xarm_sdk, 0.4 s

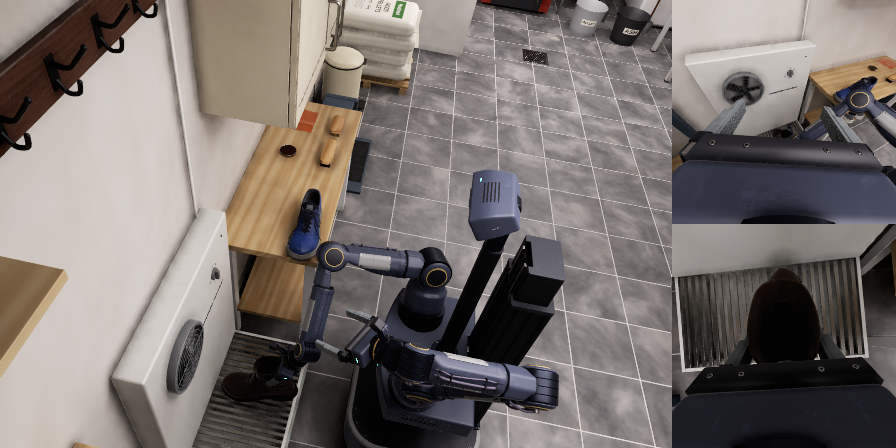R 516 99 361, 50 -1 -87, -1 -100 1, 77. L 320 254 956, 83 -42 -36, -46 -89 -2, 110. Camera 288 966 2073, 6 -69 -73, -98 -19 9
right.set_servo_cartesian([516.2, 98.7, 361.2, 179.5, -30.1, -0.4])
right.set_gripper_position(596)
left.set_servo_cartesian([319.8, 254.0, 956.0, -176.0, -68.9, -31.2])
left.set_gripper_position(850)

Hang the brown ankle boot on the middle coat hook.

right.set_servo_cartesian([548.5, 99.0, 430.6, 180.1, -21.1, -0.7])
right.set_gripper_position(520)
left.set_servo_cartesian([324.7, 248.5, 955.5, -160.9, -70.9, -48.5])
